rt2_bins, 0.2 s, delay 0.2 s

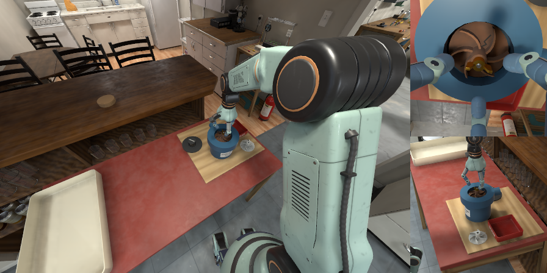R 506 42 210, 0 1 -100, 100 1 0, 58, tips 0 -37 146, 32 19 146, -32 18 146. Base. Camera 48 200 731, 62 -8 -78, -13 -99 0

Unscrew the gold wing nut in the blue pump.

0 128 128 125 128 127 55 151 128 128 128 128 128 128 128 128 128 128 128 128
